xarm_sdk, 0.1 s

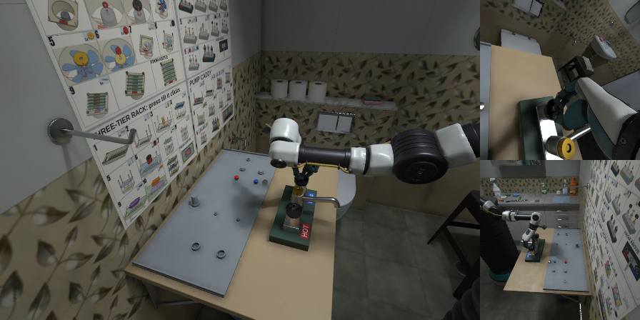R 455 -486 128, 0 0 -100, -82 -57 0, 16, tips 13 31 124, 24 62 125, 6 62 125, -10 43 56, -22 42 51. Base. Camera 594 200 638, 9 -83 -55, -100 -8 -3
arm.set_servo_cartesian([454.7, -485.6, 128.4, 179.9, 0.0, -55.5])
arm.set_gripper_position(138)
arm.move_thumb(12.9, 31.1, 123.8)
arm.move_index(23.8, 61.9, 125.1)
arm.move_middle(5.6, 61.6, 124.6)
arm.move_ring(-10.0, 42.7, 55.8)
arm.move_little(-21.9, 41.7, 50.8)
base.move(0.0, 0.0, 0.0)

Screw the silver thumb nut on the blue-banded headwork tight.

arm.set_servo_cartesian([455.1, -486.0, 129.2, 179.7, -0.1, -56.3])
arm.set_gripper_position(10)
arm.move_thumb(19.8, 50.9, 116.8)
arm.move_index(22.1, 52.0, 121.9)
arm.move_middle(5.4, 53.1, 121.2)
arm.move_ring(-10.1, 42.9, 55.7)
arm.move_little(-21.7, 42.2, 50.9)
